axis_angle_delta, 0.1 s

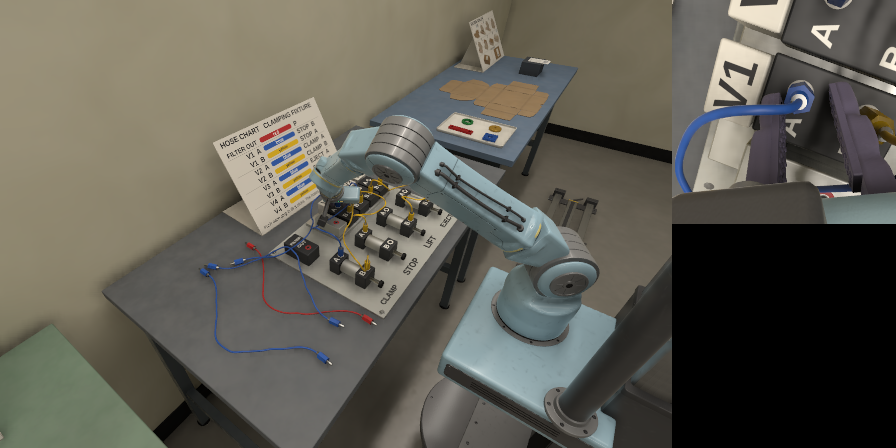R 651 -40 71, 26 -45 -85, -86 -51 1, 26. Base. Camera 111 682 747, 46 -61 -64, -81 -59 -1

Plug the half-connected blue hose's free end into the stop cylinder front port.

position: -0.2 0.2 0.7; rotation: -0.03 -0.88 -0.48 0.2
base: 0.0 0.0 0.0
